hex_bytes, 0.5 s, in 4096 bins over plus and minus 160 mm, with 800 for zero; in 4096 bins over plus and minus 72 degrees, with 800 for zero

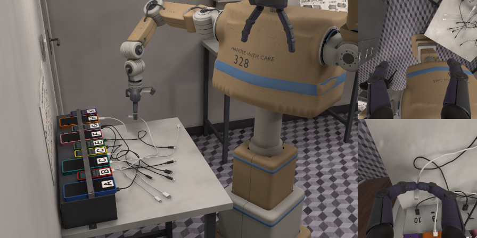R -203 797 1636, -4 100 -1, 8 0 -100, 0, tips 0 -8 130, 0 7 131. L 233 311 1094, 0 100 0, -72 0 69, 126, tips 0 75 146, 0 -74 147. Base. Camera 870, -1 44 90, 100 2 0

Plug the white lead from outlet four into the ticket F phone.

836CCE62280280B75CFFC80081C7E68007CD7D480E801803800800800000800800800800800800800800800
